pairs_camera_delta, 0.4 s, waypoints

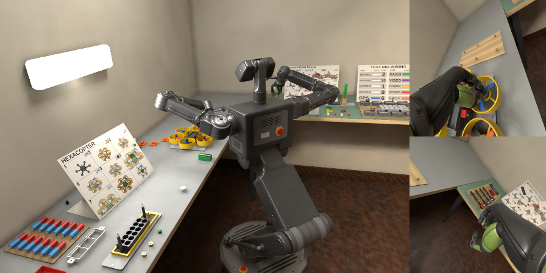R 465 -249 1960, 7 91 40, -11 -39 91, 11, tips 17 29 106, 18 65 108, 6 44 74, -10 40 66, -21 39 59. L 32 -40 1881, 8 89 44, 10 44 -89, 4, tips 18 -37 124, 24 -58 126, 6 -54 124, -9 -40 62, -21 -39 56. Base. Camera 1590, -8 -92 -39

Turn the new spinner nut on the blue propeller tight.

R: position x=+0 y=+0 z=+0 grip=-1 thumb thumb_x=+0 thumb_y=+0 thumb_z=+0 index index_x=-1 index_y=+0 index_z=+0 middle middle_x=+0 middle_y=+0 middle_z=-1 ring ring_x=+0 ring_y=+0 ring_z=+0 little little_x=+0 little_y=+0 little_z=+0 | L: position x=+0 y=+0 z=+0 rotation rx=+1.6 ry=+13.5 rz=+5.4 grip=-4 thumb thumb_x=-4 thumb_y=-10 thumb_z=-4 index index_x=-2 index_y=+11 index_z=-4 middle middle_x=+0 middle_y=+3 middle_z=-1 ring ring_x=+0 ring_y=+0 ring_z=-4 little little_x=+0 little_y=+0 little_z=-3 | base forward=+0 left=+0 turn_left=+0.0
